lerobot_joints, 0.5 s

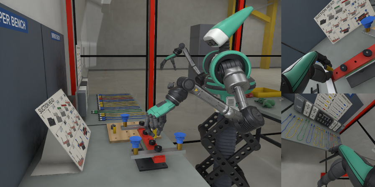R joints 18 55 38 114 64 -111 0, 376 -480 304, 0 0 -100, 100 0 0, 96, tips 15 -12 123, 21 106 124, 4 106 125, -13 107 122, -28 104 102. L joints -13 45 49 110 48 -84 4, 362 586 149, 2 2 -100, -92 -39 -3, 7, tips 15 -35 124, 24 -59 125, 6 -57 125, -10 -43 56, -22 -42 50. Torso joints 310. Base. Camera 279 1348 463, 18 -96 -20, -98 -18 1
{"right_j1.pos": 17.9, "right_j2.pos": 55.3, "right_j3.pos": 38.2, "right_j4.pos": 113.7, "right_j5.pos": 63.6, "right_j6.pos": -111.1, "right_j7.pos": 0.2, "right_grip.pos": 100, "right_thumb_x.pos": 15.0, "right_thumb_y.pos": -12.1, "right_thumb_z.pos": 123.1, "right_index_x.pos": 21.1, "right_index_y.pos": 105.7, "right_index_z.pos": 124.2, "right_middle_x.pos": 4.0, "right_middle_y.pos": 106.3, "right_middle_z.pos": 125.3, "right_ring_x.pos": -12.5, "right_ring_y.pos": 106.7, "right_ring_z.pos": 121.6, "right_little_x.pos": -28.1, "right_little_y.pos": 104.4, "right_little_z.pos": 102.2, "left_j1.pos": -13.2, "left_j2.pos": 45.2, "left_j3.pos": 49.4, "left_j4.pos": 109.9, "left_j5.pos": 48.1, "left_j6.pos": -84.2, "left_j7.pos": 4.1, "left_grip.pos": 8, "left_thumb_x.pos": 15.4, "left_thumb_y.pos": -35.5, "left_thumb_z.pos": 123.8, "left_index_x.pos": 23.6, "left_index_y.pos": -58.7, "left_index_z.pos": 125.1, "left_middle_x.pos": 6.1, "left_middle_y.pos": -57.2, "left_middle_z.pos": 124.6, "left_ring_x.pos": -10.1, "left_ring_y.pos": -43.1, "left_ring_z.pos": 55.5, "left_little_x.pos": -22.1, "left_little_y.pos": -42.1, "left_little_z.pos": 50.5, "t1.pos": 309.5, "forward.pos": 0.0, "left.pos": 0.0, "turn_left.pos": 0.0}

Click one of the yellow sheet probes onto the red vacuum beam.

{"right_j1.pos": 17.8, "right_j2.pos": 55.3, "right_j3.pos": 38.2, "right_j4.pos": 113.7, "right_j5.pos": 63.6, "right_j6.pos": -111.1, "right_j7.pos": 0.2, "right_grip.pos": 100, "right_thumb_x.pos": 14.9, "right_thumb_y.pos": -12.0, "right_thumb_z.pos": 123.1, "right_index_x.pos": 21.1, "right_index_y.pos": 105.6, "right_index_z.pos": 124.3, "right_middle_x.pos": 3.9, "right_middle_y.pos": 106.3, "right_middle_z.pos": 125.3, "right_ring_x.pos": -12.6, "right_ring_y.pos": 106.7, "right_ring_z.pos": 121.6, "right_little_x.pos": -28.2, "right_little_y.pos": 104.3, "right_little_z.pos": 102.2, "left_j1.pos": -14.5, "left_j2.pos": 42.0, "left_j3.pos": 48.0, "left_j4.pos": 109.0, "left_j5.pos": 46.0, "left_j6.pos": -80.3, "left_j7.pos": 2.5, "left_grip.pos": 0, "left_thumb_x.pos": 15.4, "left_thumb_y.pos": -44.4, "left_thumb_z.pos": 120.8, "left_index_x.pos": 22.6, "left_index_y.pos": -52.7, "left_index_z.pos": 123.1, "left_middle_x.pos": 6.1, "left_middle_y.pos": -54.2, "left_middle_z.pos": 122.6, "left_ring_x.pos": -10.2, "left_ring_y.pos": -43.4, "left_ring_z.pos": 55.4, "left_little_x.pos": -21.7, "left_little_y.pos": -42.1, "left_little_z.pos": 50.4, "t1.pos": 309.5, "forward.pos": -0.2, "left.pos": 0.1, "turn_left.pos": 0.0}
